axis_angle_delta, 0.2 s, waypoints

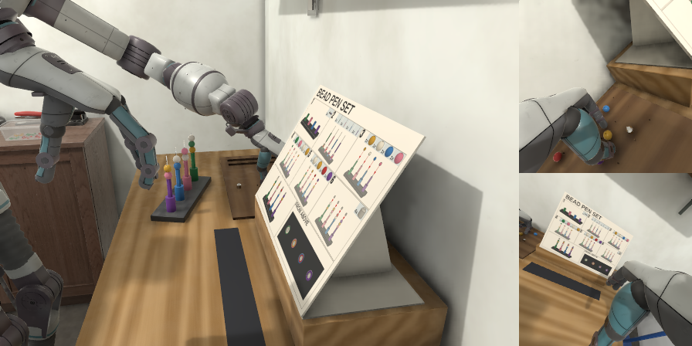R 488 -349 288, 0 0 -100, 100 0 0, 119, tips 21 -14 152, 30 130 154, 6 130 155. L 758 192 29, 0 0 -100, -98 19 0, 18, tips 21 -31 153, 23 -85 155, 9 -54 93. Base. Camera 720 -845 482, -1 93 -37, 100 1 -1

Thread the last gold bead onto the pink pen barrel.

right position: 0.0 0.0 0.0; thumb: 0.0 0.0 0.0; index: 0.0 0.0 0.0
left position: 0.0 0.0 0.0; rotation: 0.56 0.79 -0.26 0.1; gripper: 1.1; thumb: 0.0 -0.5 0.0; index: 0.1 0.6 0.0; middle: 0.0 0.0 0.0
base: 0.0 0.0 0.0
